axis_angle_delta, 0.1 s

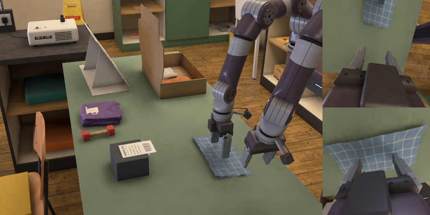R 452 -14 33, 0 -2 -100, 0 -100 2, 91. L 443 232 142, 0 -37 -93, -100 1 -1, 60. Base. Camera 926 1085 815, -20 -86 -47, -97 23 -1

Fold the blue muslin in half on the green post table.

right position: 0.0 0.0 -1.3; rotation: 0.64 -0.77 0.06 0.4
left position: 0.0 0.0 0.0
base: 0.0 0.0 0.0
